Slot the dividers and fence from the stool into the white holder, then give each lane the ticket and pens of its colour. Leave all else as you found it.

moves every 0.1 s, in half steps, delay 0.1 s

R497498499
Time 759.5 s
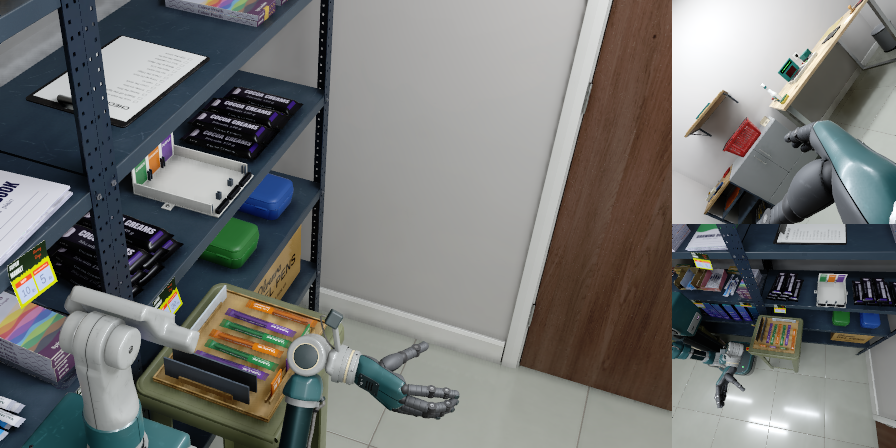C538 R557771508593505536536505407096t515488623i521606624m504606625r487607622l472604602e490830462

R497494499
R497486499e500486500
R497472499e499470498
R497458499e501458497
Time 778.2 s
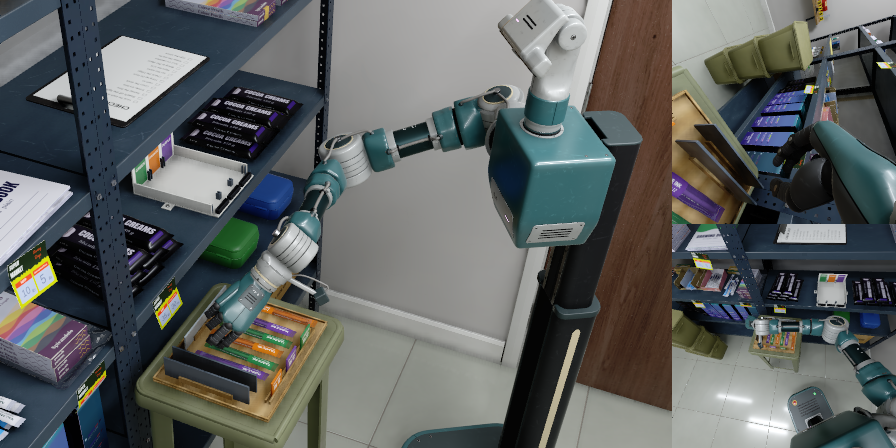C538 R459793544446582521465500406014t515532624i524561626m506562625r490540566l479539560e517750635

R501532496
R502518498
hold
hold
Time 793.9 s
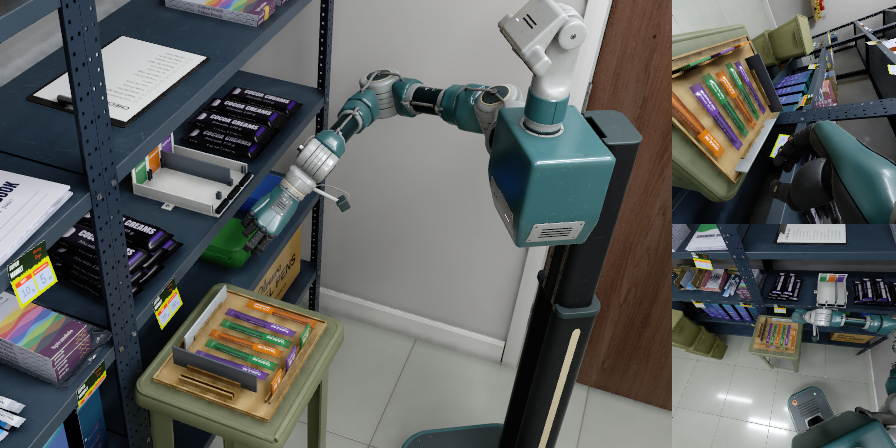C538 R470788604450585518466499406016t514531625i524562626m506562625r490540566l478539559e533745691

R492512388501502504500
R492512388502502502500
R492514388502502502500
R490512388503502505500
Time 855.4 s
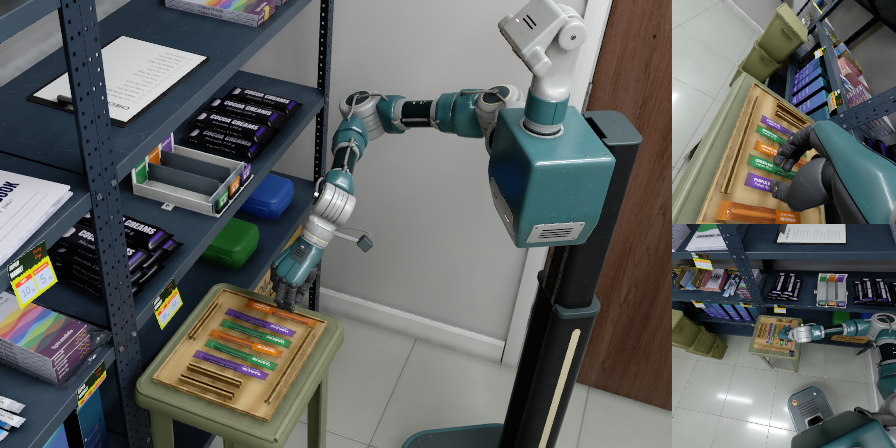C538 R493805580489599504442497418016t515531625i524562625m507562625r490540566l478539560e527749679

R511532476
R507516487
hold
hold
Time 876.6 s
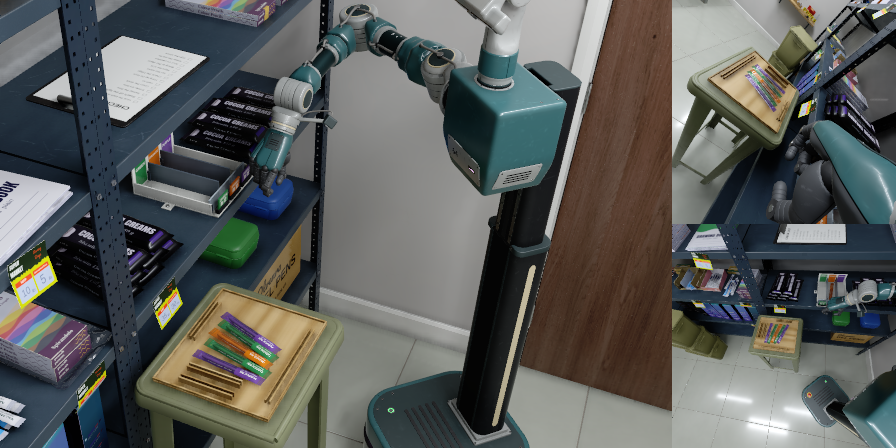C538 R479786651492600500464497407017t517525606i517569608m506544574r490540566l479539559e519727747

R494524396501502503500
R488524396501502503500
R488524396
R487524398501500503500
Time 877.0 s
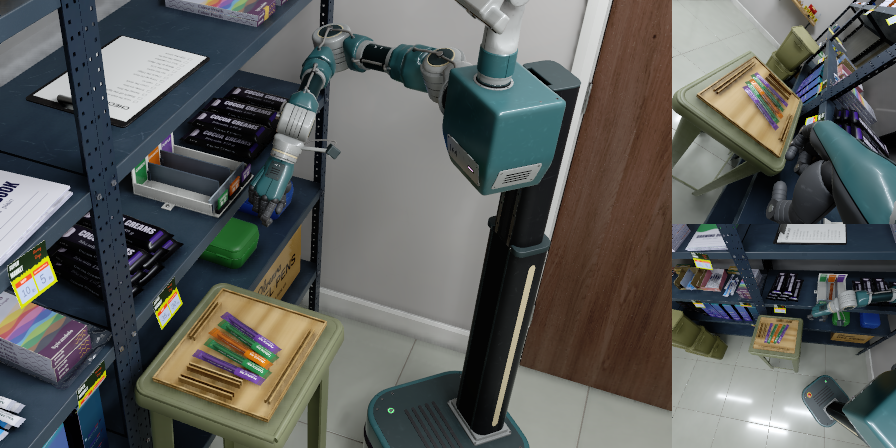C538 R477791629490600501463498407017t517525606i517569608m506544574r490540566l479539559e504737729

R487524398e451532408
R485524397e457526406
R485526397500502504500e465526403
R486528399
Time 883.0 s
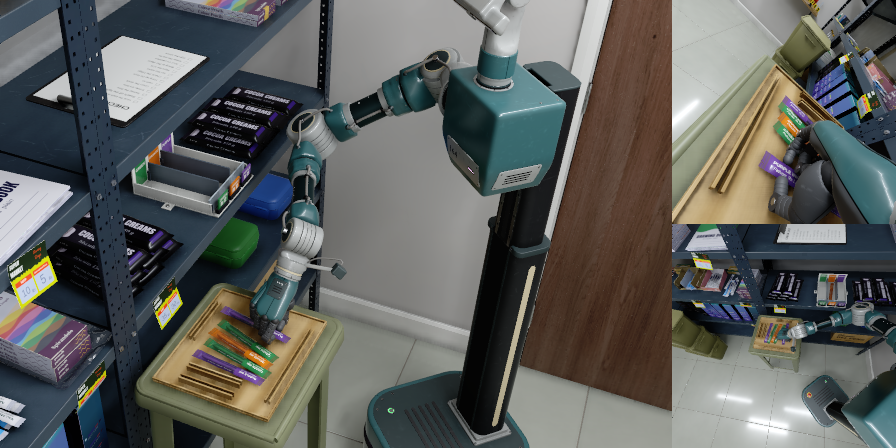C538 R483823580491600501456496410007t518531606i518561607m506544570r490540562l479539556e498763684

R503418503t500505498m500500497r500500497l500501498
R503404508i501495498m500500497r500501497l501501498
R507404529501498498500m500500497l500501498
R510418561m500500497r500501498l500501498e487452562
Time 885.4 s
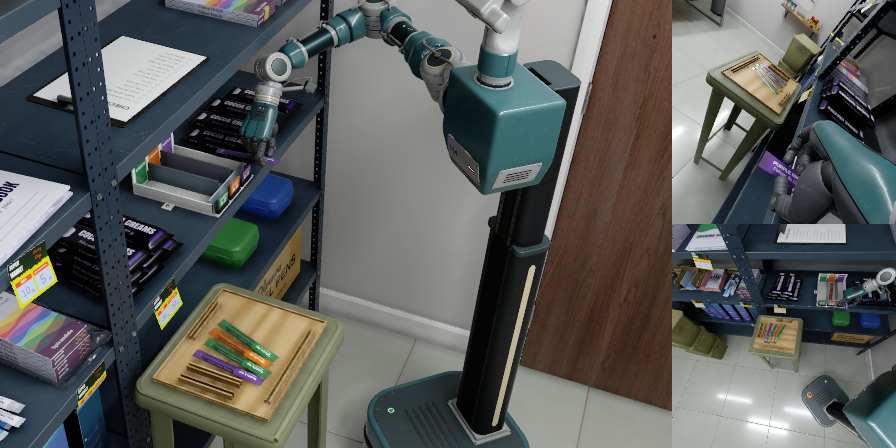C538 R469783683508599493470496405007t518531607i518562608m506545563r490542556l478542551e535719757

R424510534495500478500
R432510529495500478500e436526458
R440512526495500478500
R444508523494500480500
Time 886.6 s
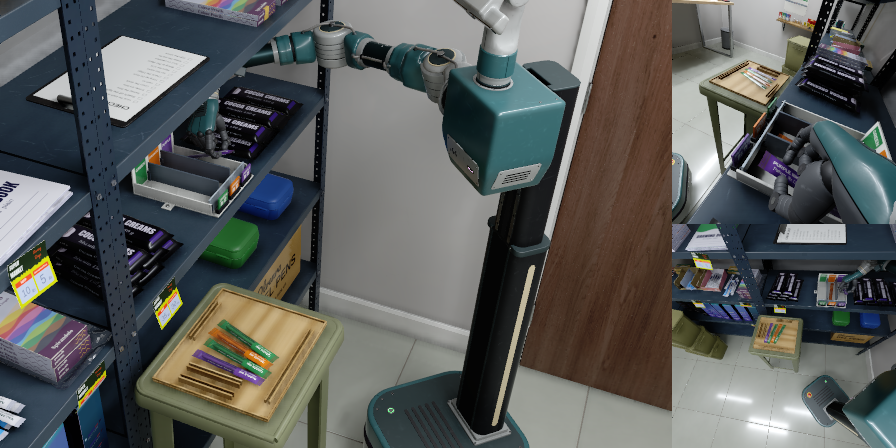C538 R443788694537592485470497405007t518531607i518562608m506545563r490542556l478542551e509731737

R498498499t501500500i500499500
R500496500t500499500i500501500
R504492500t500498500i500502500
R515484496500500504500t500497500i500503500
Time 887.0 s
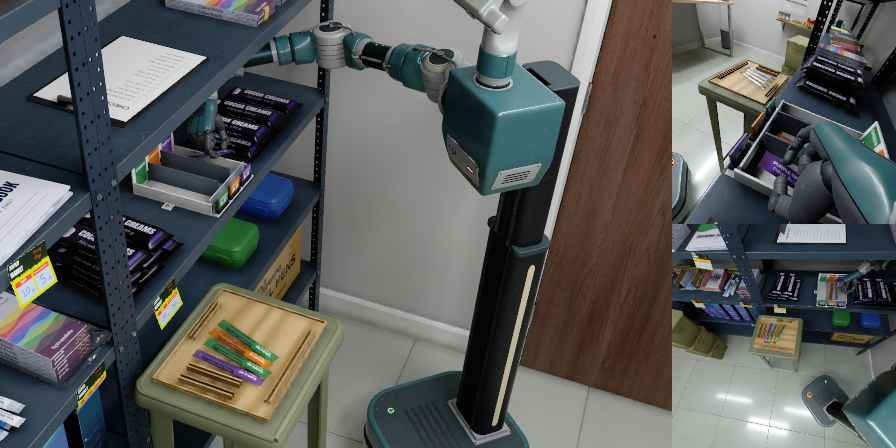C538 R443787694537592485470497405009t518530607i518563608m506545563r490542556l478542551e509731737

R529478489503502508500t499495501i499505500m500499502r500499502l500499501
R548482482506504516500t499496500i499505500m500499506r500499504l500499504
R566492475507506523500m500498507r501497504l501498506
R585498468510506531500m500500506r500499506l501500504
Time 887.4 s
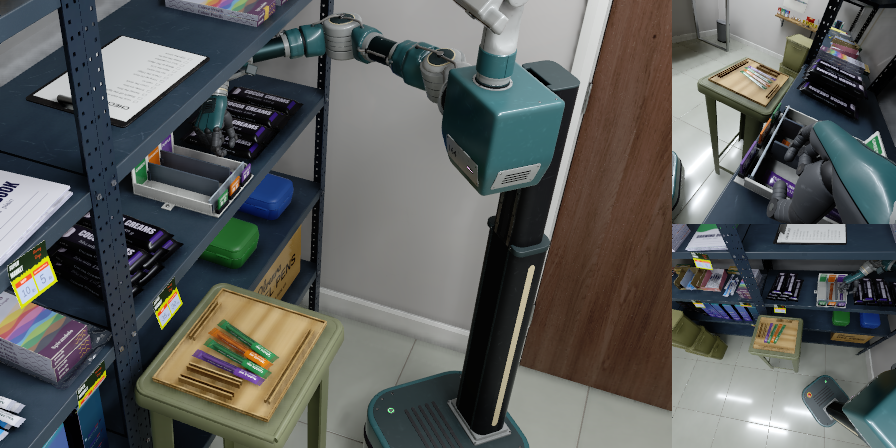C538 R451784691527596488468497405015t517525607i517568608m506543569r490541559l478540554e519727747

R595496459511508534500m500500505l500500503
R604496448512506532500r500501503l500500502
R606498440509504528500m500500502r500500502
R603500432506502525500r500500502l501500501
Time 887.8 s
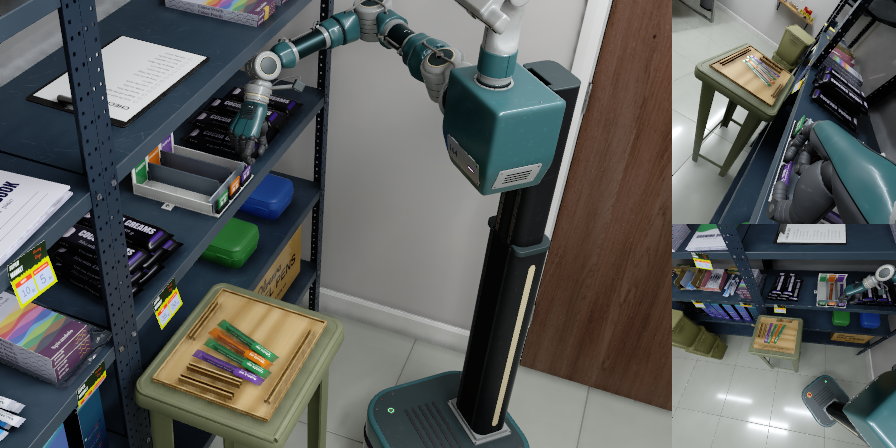C538 R468784683506600495464498407016t517525607i517569608m506543573r490541564l478540558e533721756

R593500424506500520500r500500502l501500501
R574504408504500515500m500500501
R547510396504500511500l500499501
R517516389504500506500
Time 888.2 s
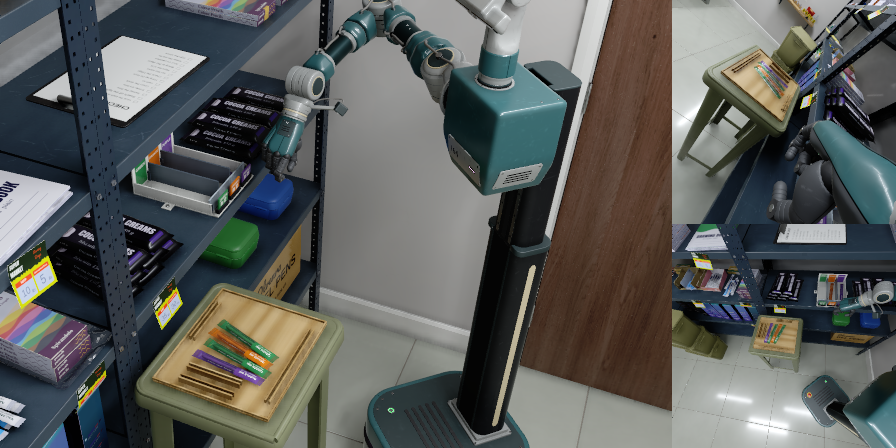C538 R485785664492600500464497407016t517525607i517569608m506543574r490540566l479540559e535720757

R493518387
R481520386499502502500e404550431
R480520388
R482518389501500503500
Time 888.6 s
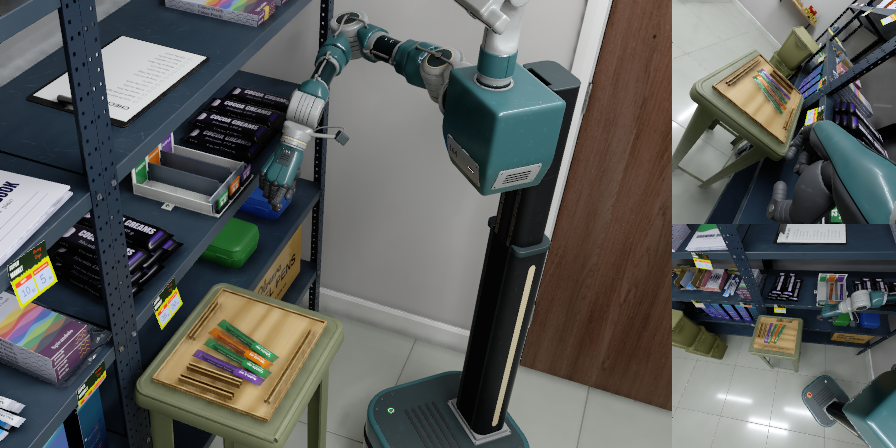C538 R481789641490600500463497407016t517525607i517569608m506543574r490540566l478539559e514731742

R484520390501500503500
R481518391
R481518391
R481518391501500503500
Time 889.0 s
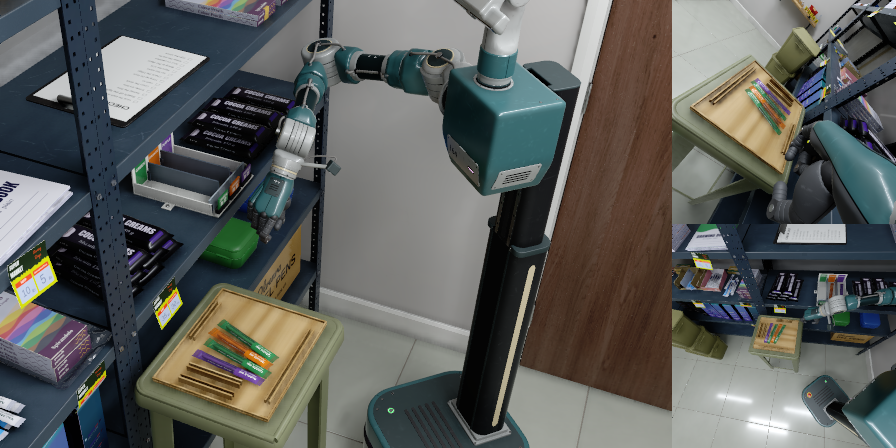C538 R477794618490599501463497407016t517525607i517569608m506543574r490540566l478539559e500741722

R482520389e458528393
R479520390500502504500e466522395
R480520393
R482530398
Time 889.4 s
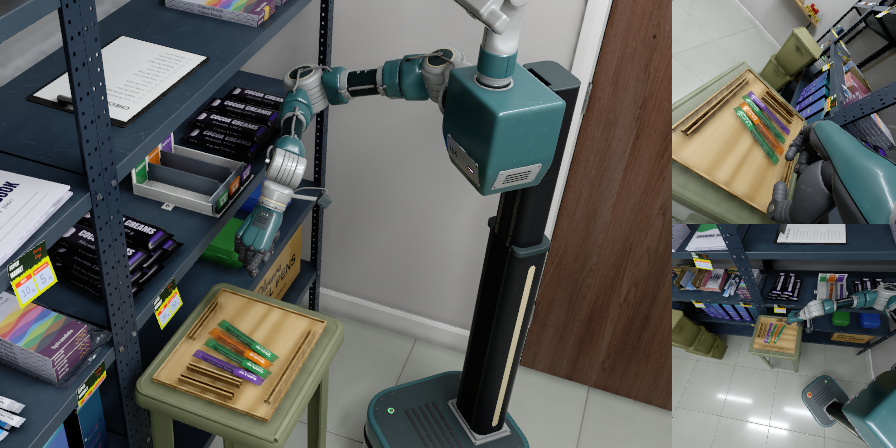C538 R472798595488599502462497407016t517525607i517569608m506543574r490540566l478539559e493747699

R484544405
R486552424
R490552443
R495544463
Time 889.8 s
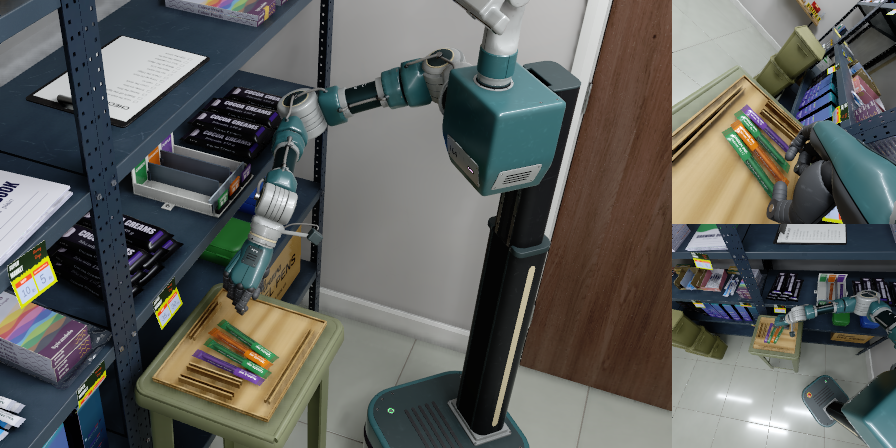C538 R469808578488599502462497407016t517525607i517569608m506543574r490540566l478539559e493752682

R497532477499500502500
R499516488
hold
hold
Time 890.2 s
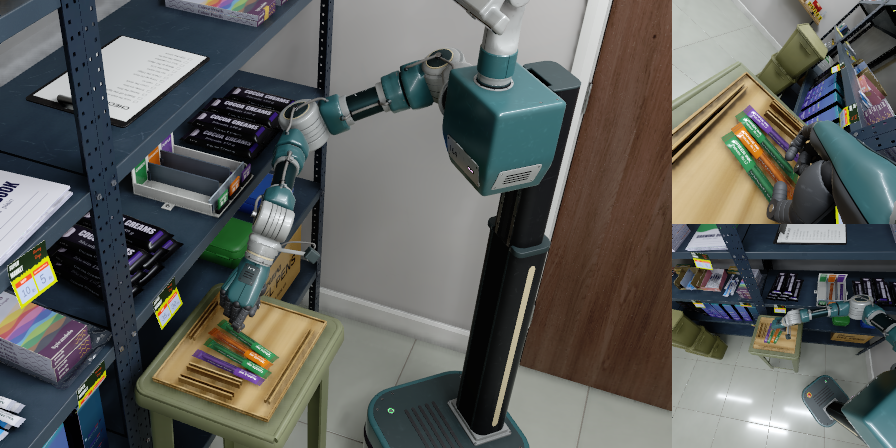C538 R468813575488599502462497407016t517525607i517569608m506543574r490540566l478539559e494755679

hold
R512508492500502500500t500502499i500498499
R523518484498504499500t500504499i501496498m500500498r500500498l501500498
R535530476499506497500t500501499i500498499m500501500r500499500l501500500e510518478
R541534472499508497500t500503499i500497499m500500499r500500499l500500499
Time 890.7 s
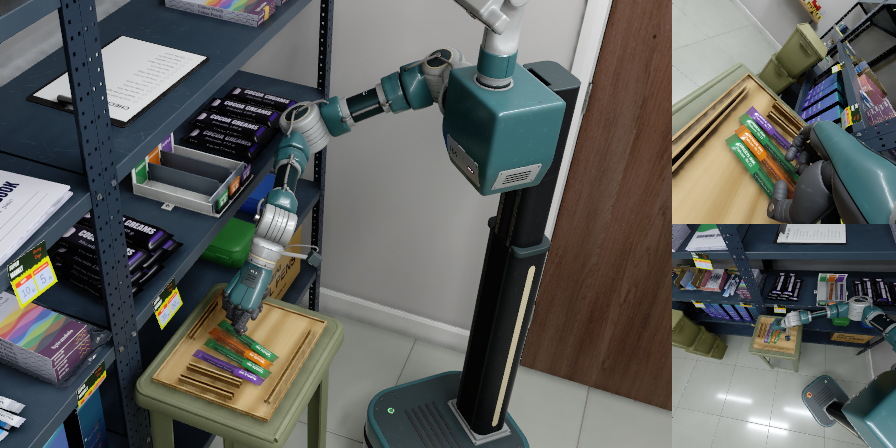C538 R471815573489599501460496408012t517528606i518566607m506543573r490540565l479539558e495757676

R544538471499508497500t500499501i500501501m500500501r500500501l500500501
R537538475499506497500
R524534485498504499500
R512528492
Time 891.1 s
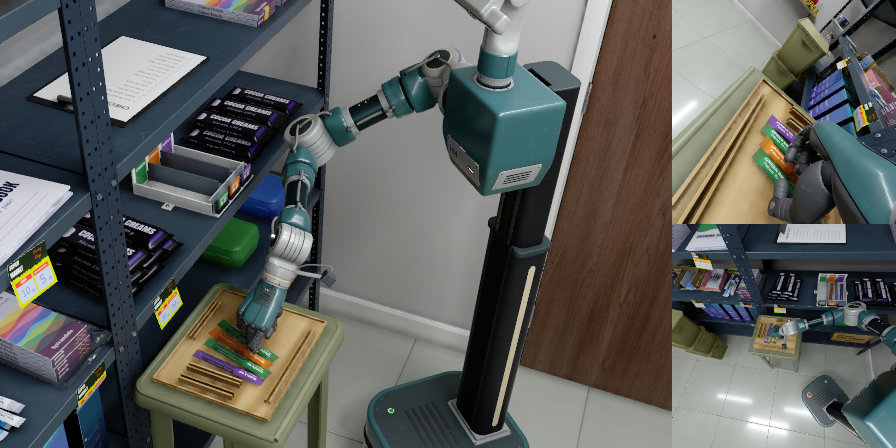C538 R479823568491600501456497410013t517527606i518566608m506543574r490540566l479539559e498763671

R505516498
hold
hold
R504506502
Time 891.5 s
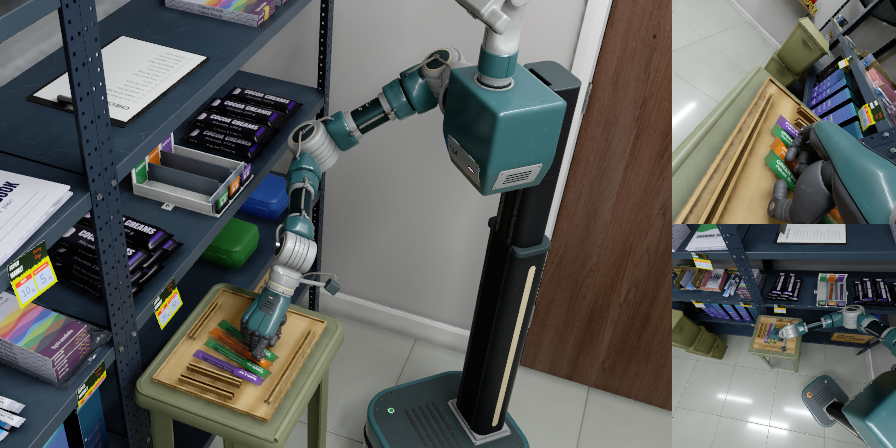C538 R479825567490600500455496411013t517527607i518566607m506543574r490540566l479539559e499764671

R507506510
R511508520i499501502
R512508527i499502502
R511506525
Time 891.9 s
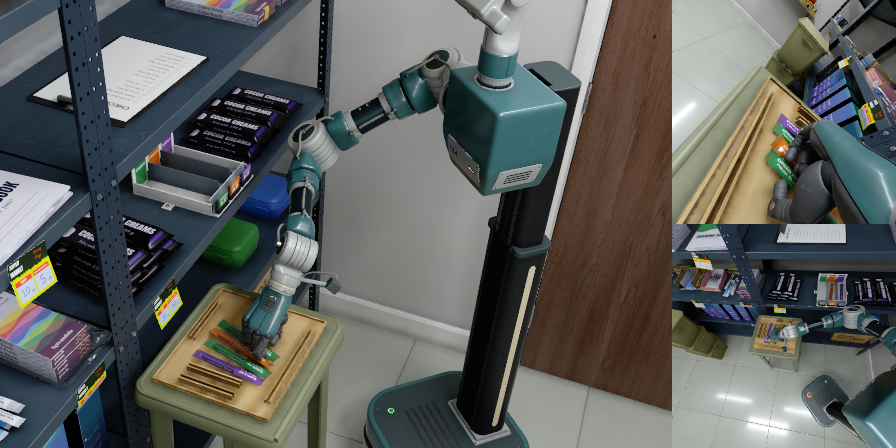C538 R480826570490600500455496411013t517527607i517567608m506543574r490540566l479539559e499765674

R507506514
R503510503
Ri500499500
hold
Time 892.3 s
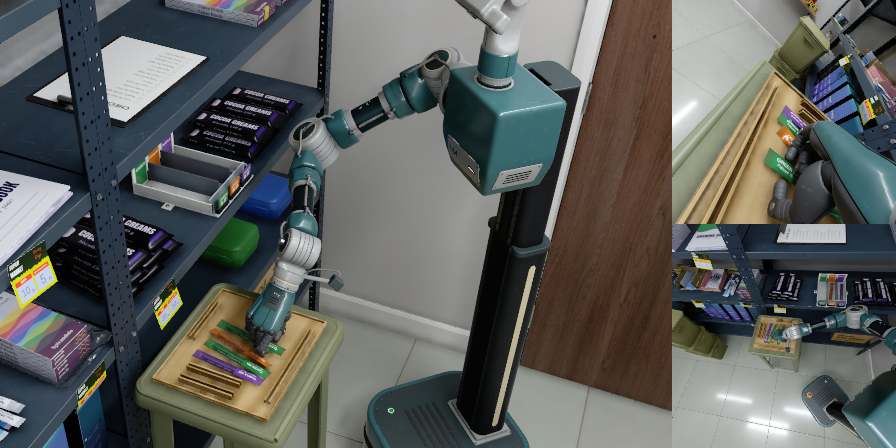C538 R481827572490600500455496411014t517527606i517567608m506543574r490540566l479539559e500765676

hold
Rt501505500i501495500
hold
Ri501495500
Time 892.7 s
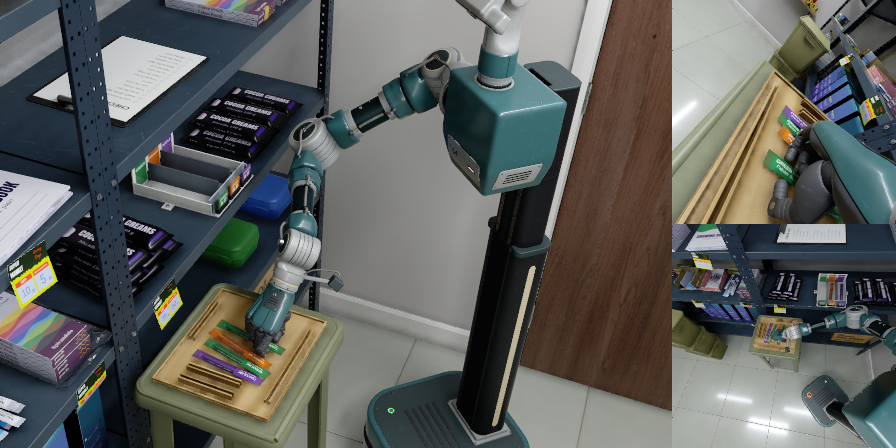C538 R481827572491600500455496411010t517529606i518565608m506543574r490540566l479539559e500765676

Rt500501500
Rt500499499i500498499m500500499
Rt500502499i500496498m500500497r500500497l500500498
R504496502t500501499i500497498l501500497
R504480502t500503499i500497499m500500497r500500497
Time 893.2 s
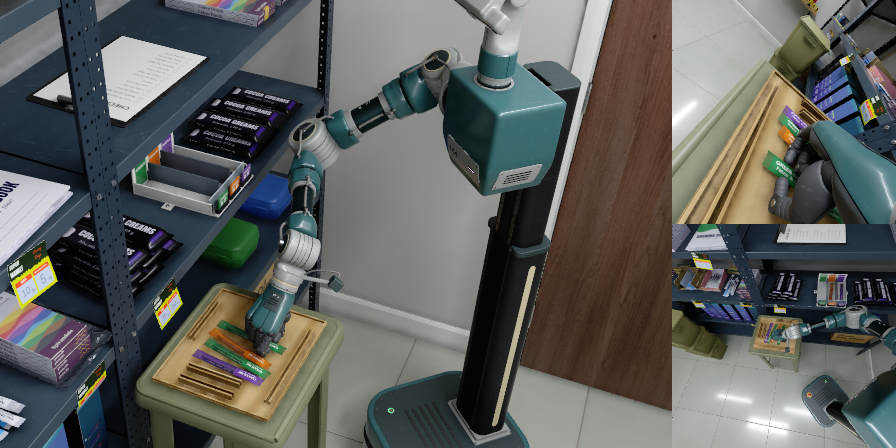C538 R481827572491600501455496411007t517530606i518562607m507543572r490540564l479539558e499765676

R503458499i500496499m500500497r500500497l501501497
R502440496t501503499i501496499m500500497r500500497e481470503
R502426501i501495499m500500497r500500497l500500498e476460505
R502410505t500503499m500500497r500500497l500500498
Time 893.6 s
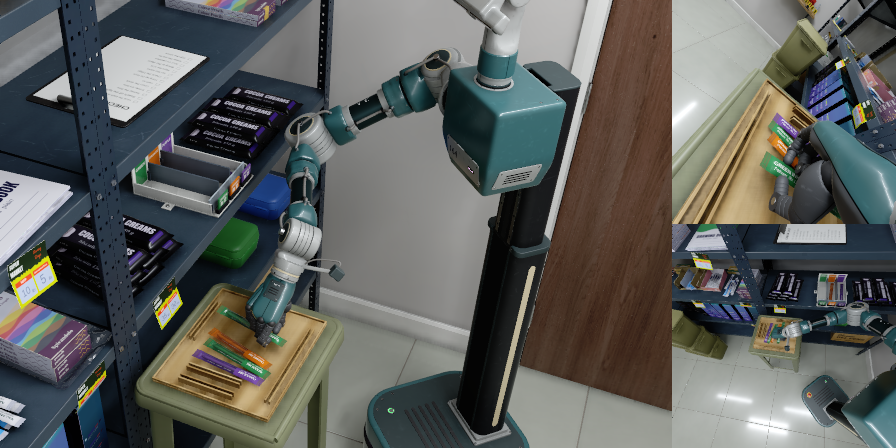C538 R481818572490600500455496411006t518531606i518562607m507543569r490540561l479540555e498762676

R503404523501498498500
R504412550501496498500m500500497r500501498l500501498
R503430576499496497500
R504452594500494496500
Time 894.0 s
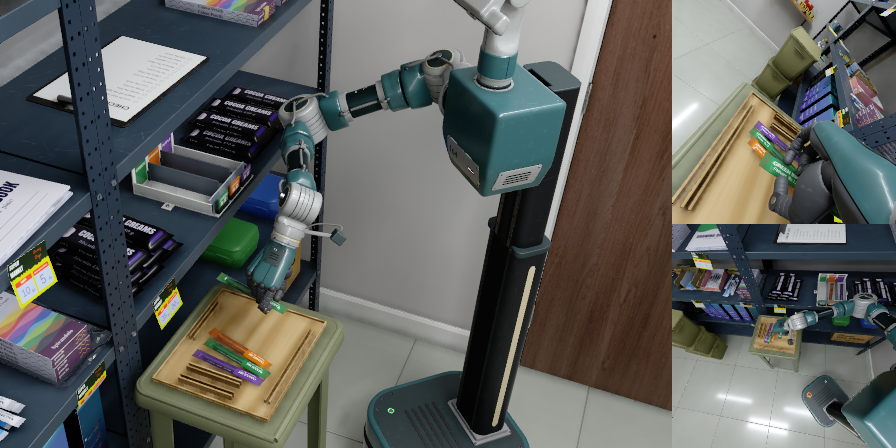C538 R482798582491600500457496410006t518531606i518561608m507544565r490541558l479541552e493752687

R502464602500492496500m500501498r499501499l500501499
R502470604500492496500e513464607
R503470605500492496500e522460608
R504470603498494495500m500501500r500501499e530460608
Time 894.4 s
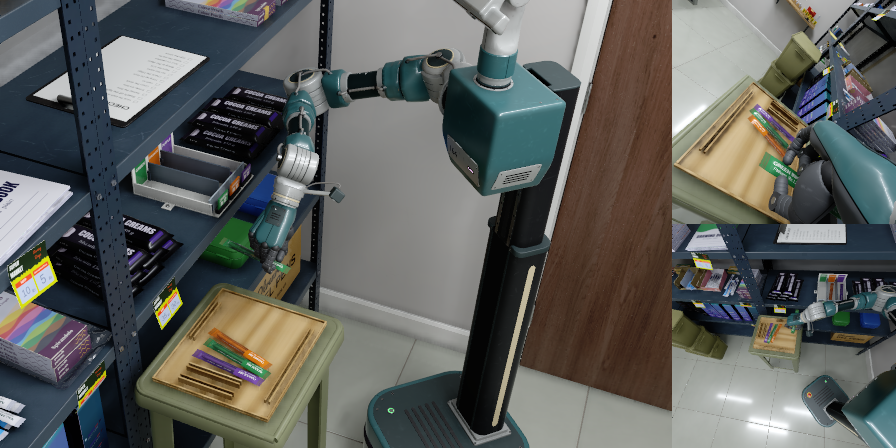C538 R482791604494600499462497408007t518531606i518561608m507545563r490541557l478541551e495745709

R504470603498494495500
R502470604500492496500
R497470604500492496500
R486474604500494496500
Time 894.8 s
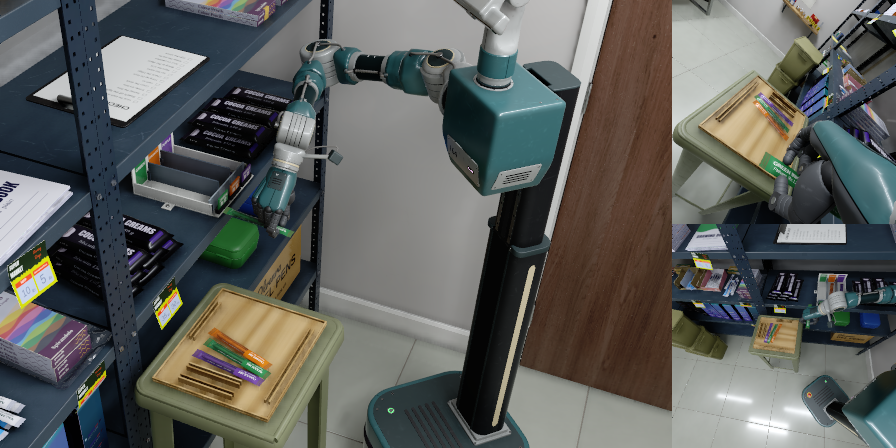C538 R482785626497600497467497406007t518531606i518561608m507545563r490542556l478542551e505737731

R469480598498496495500
R450486592498496495500
R432494579499496493500
R419500569499498493500
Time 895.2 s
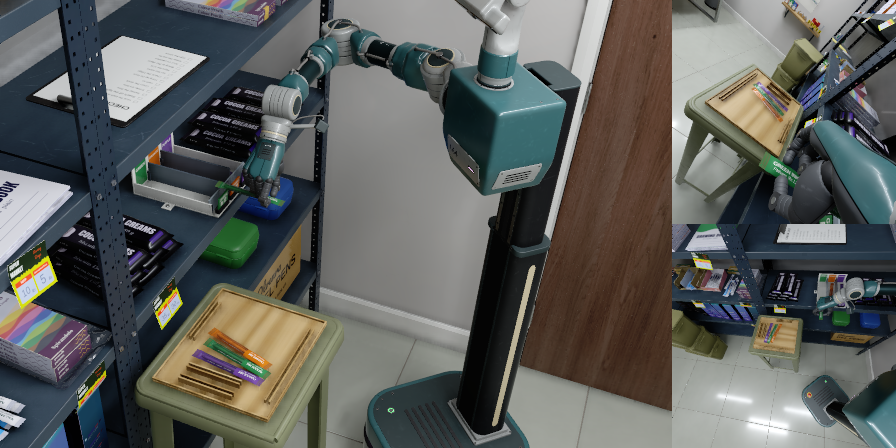C538 R472782645501600496470496405007t518531606i518561608m507545563r490542556l478542551e515731743

R415506558498500490500
R415508552497500488500
R419510545496500485500e475512473
R422510537495500482500e464512462
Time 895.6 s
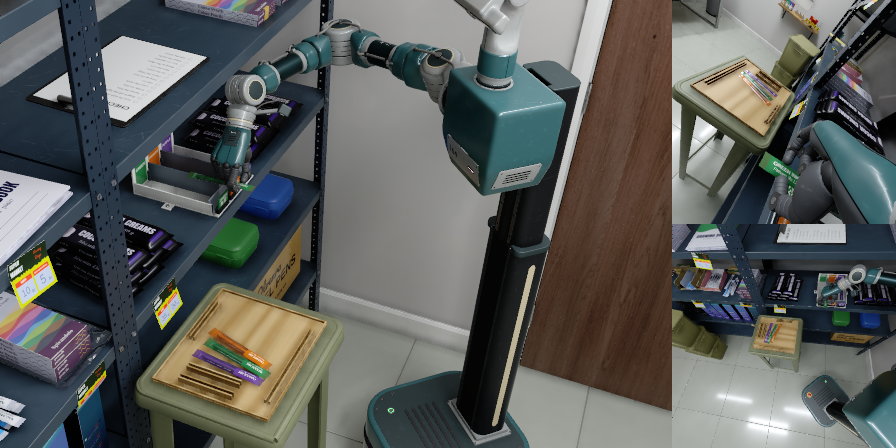C538 R454784656511599493469496405007t518531606i518561608m507545563r490542556l478542551e512732740

R430510530494498480500
R438510525495498478500
R444510523495500478500
R446508522494500480500
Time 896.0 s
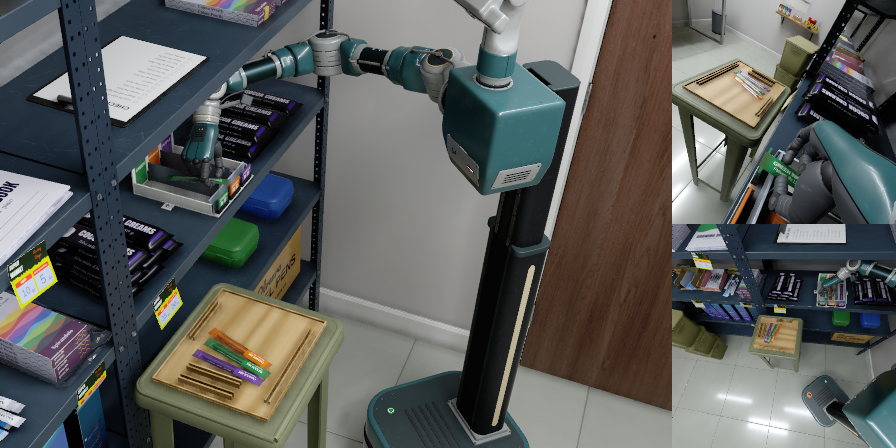C538 R440786662526596488470497405007t518531606i518561608m507545563r490542556l478542551e504736730

R454508519495500482500
R465506515496500485500
R479504508498500490500
hold
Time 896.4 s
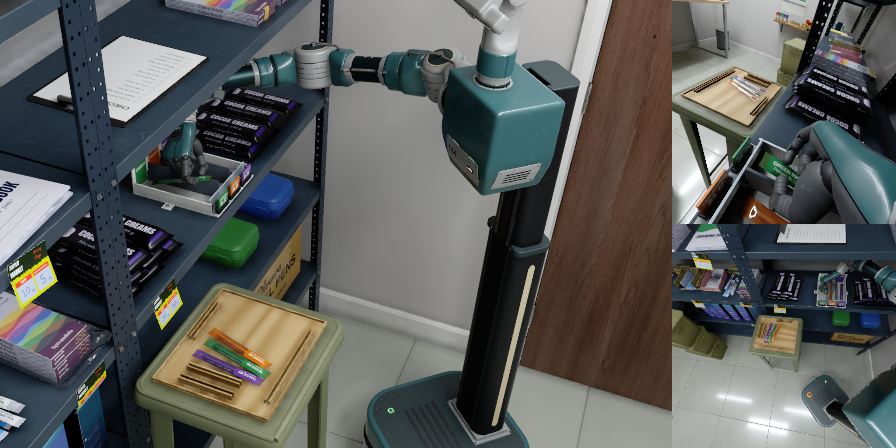C538 R432787665537591484470496405007t518531606i518562608m507545563r490542556l478542551e497738718

Rt499501499i501496498r500501500
Ri500497498m500499502r500500501l500500501
Rt499500499r500500502l501499502
Rm500499503r500499503l501499502
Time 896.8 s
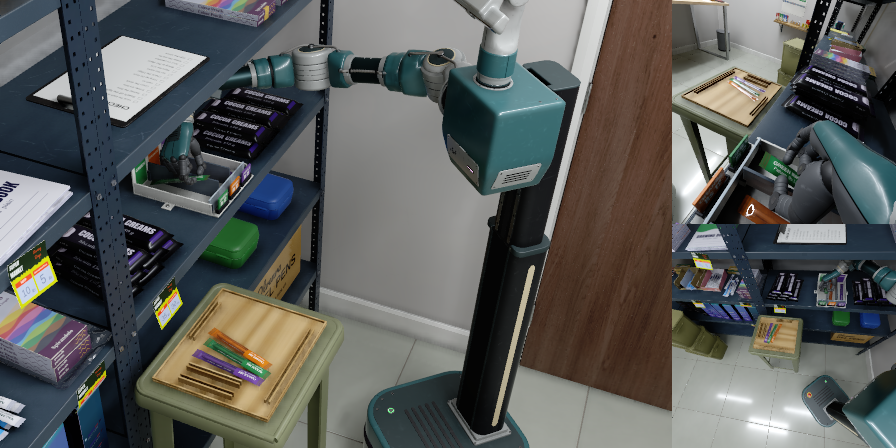C538 R432787665537592485470497405007t518531606i518562608m507544564r490542557l478541552e497738718

R503500499t499500500i500499500m500500501r500500501l500500501
R500498500t500501500i500500501m500501498r500500498l500500499
Rt500499500i500501500m500501498r500500498
R500494500t500498500i500502499r500500498l500501499
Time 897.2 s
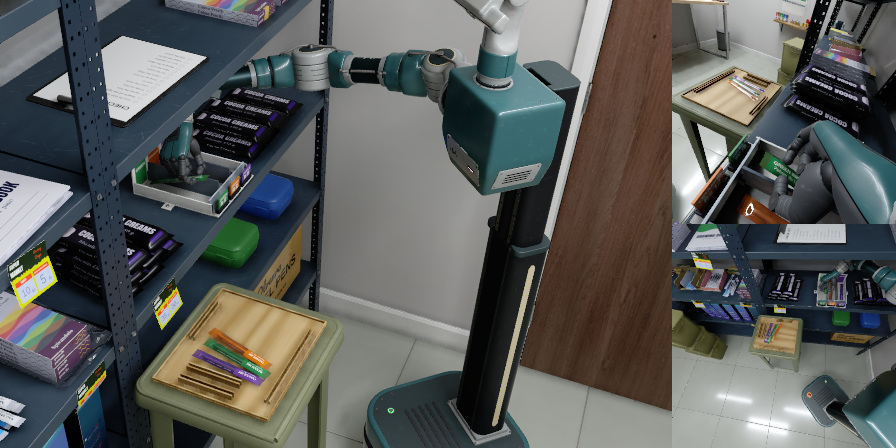C538 R432788665537592485470497405008t518531606i518562609m507545564r490542557l478541552e497738717

R508488497501500503500t500497501i500503500
R521480492502502505500t499495500i499505500m500499502r500500501l500500501
R539480487503504512500t499496500i499505500m500499505r500499504l501498503
R557486480506504520500m500499507l500499502
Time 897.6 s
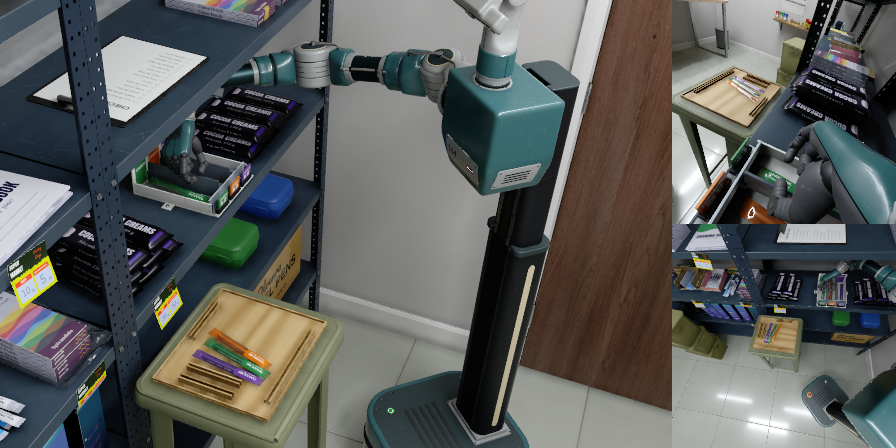C538 R435785664533593486469497405015t517526606i517567608m507544566r490541558l478541553e500736724

R576494473510506526500m500500506r500499506l501498503
R589498463510506531500m500500505l501498503e554474575
R599498455512506532500r500500504l501498503
R605498446510504531500r500500502l500500502
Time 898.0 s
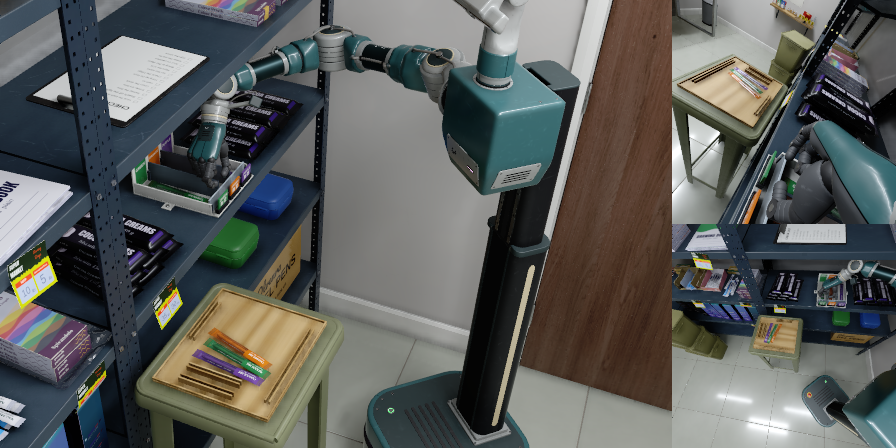C538 R448785659515599492466497406016t517525606i517569608m507544573r490540564l479538556e509733736

R606498436507502527500m500500501r500500502
R602500429507502523500l500500501
R587504418507502519500l500500501
R566512407505500513500
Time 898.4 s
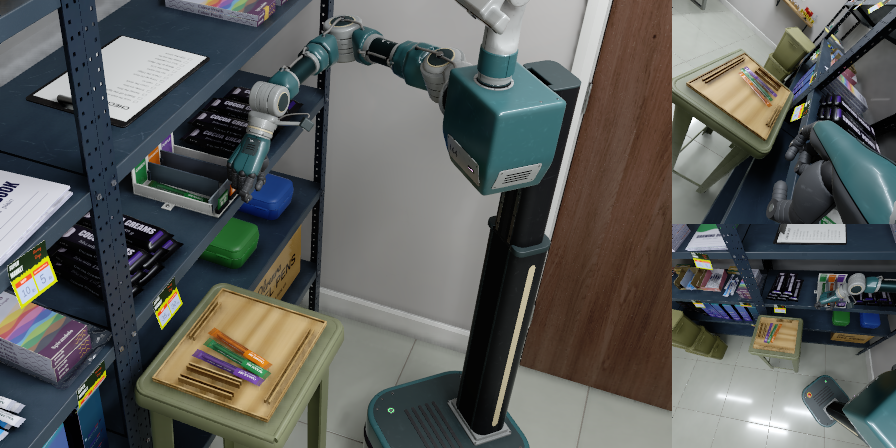C538 R470785644494600499464497407016t517525606i517569608m507544574r490540566l479538558e514731742

R538518396503500508500l500501501
R510522390502500505500e438536418
R495526388
R488526389501502503500
